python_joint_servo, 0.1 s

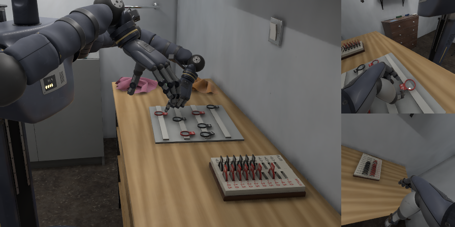R joints 106 40 -76 116 -104 97 -107, 495 -119 314, 0 0 -100, 100 0 0, 96, tips 15 -12 123, 21 106 124, 4 106 125, -13 107 122, -28 104 102. L joints 62 82 -81 84 132 -88 -74, 345 431 48, -45 -12 -88, -22 97 -2, 17, tips 14 -25 124, 15 -69 126, 6 -44 74, -10 -40 66, -22 -39 60. Torso joints 639. Base. Camera 803 -914 627, -29 87 -39, 95 32 3
right.servo_j([1.859, 0.702, -1.335, 2.022, -1.816, 1.686, -1.869])
right.gripper.move(0.096)
right.move_thumb(0.015, -0.012, 0.123)
right.move_index(0.021, 0.106, 0.124)
right.move_middle(0.004, 0.106, 0.125)
right.move_ring(-0.013, 0.107, 0.122)
right.move_little(-0.028, 0.104, 0.102)
left.servo_j([1.088, 1.432, -1.415, 1.462, 2.305, -1.544, -1.297])
left.gripper.move(0.017)
left.move_thumb(0.014, -0.025, 0.124)
left.move_index(0.015, -0.069, 0.126)
left.move_middle(0.006, -0.044, 0.074)
left.move_ring(-0.010, -0.040, 0.066)
left.move_little(-0.022, -0.039, 0.060)
torso.move(0.639)
base.move(0.000, 0.000, 0.000)

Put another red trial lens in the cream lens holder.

left.servo_j([1.081, 1.426, -1.418, 1.455, 2.304, -1.537, -1.305])
left.move_thumb(0.015, -0.025, 0.124)
left.move_middle(0.006, -0.043, 0.074)
left.move_ring(-0.010, -0.041, 0.065)
